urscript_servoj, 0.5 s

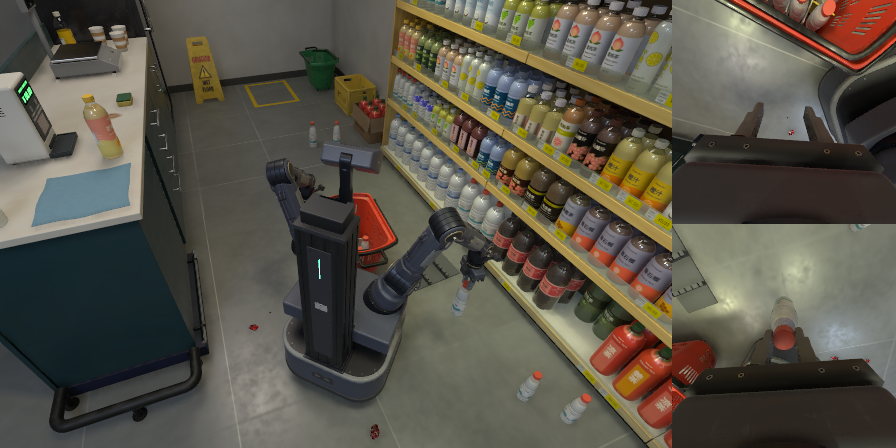R joints 12 -3 -33 122 -22 48 20, 238 -441 469, 0 0 -100, -80 -60 1, 30. L joints -15 3 -36 121 -22 51 -37, 320 343 482, 0 0 -100, -50 -87 0, 58. Torso joints 32. Base. Camera -890 -362 1664, 68 31 -66, 42 -91 0
servoj([0.2165, -0.0504, -0.5716, 2.1251, -0.3760, 0.8384, 0.3563]) # right
rq_move(185) # right
servoj([-0.2652, 0.0541, -0.6220, 2.1174, -0.3844, 0.8870, -0.6478]) # left
rq_move(121) # left
set_torso([0.032])
set_base([0.000, 0.000, 0.0000])

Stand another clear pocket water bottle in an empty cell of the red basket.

servoj([-0.0040, -0.0523, -0.2840, 2.0991, -0.4176, 1.0304, 0.6816]) # right
rq_move(199) # right
servoj([-0.2652, 0.0585, -0.6219, 2.1160, -0.3858, 0.8882, -0.6454]) # left
set_base([0.000, 0.000, 0.0006])
